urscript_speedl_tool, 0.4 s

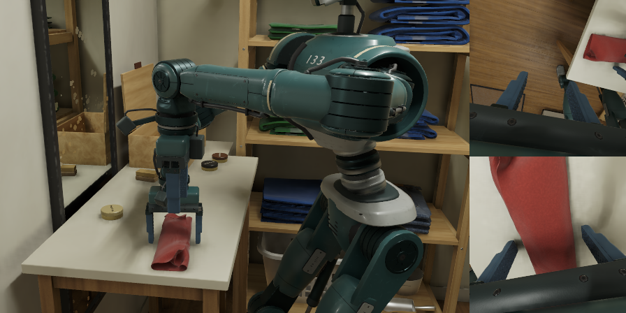R -129 522 1025, -1 100 1, -100 -1 -4, 98. L -92 325 787, 0 100 1, 8 -1 100, 60. Base. Camera 542, 1 30 95, 100 -2 0

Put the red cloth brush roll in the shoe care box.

speedl(in_tool([0.000, 0.000, 0.010, 0.00, 0.00, 0.00]), a=5) # right
rq_move(29) # right
speedl(in_tool([0.000, 0.000, 0.000, 0.00, 0.00, 0.00]), a=5) # left
rq_move(117) # left
set_base([0.000, 0.000, 0.000])
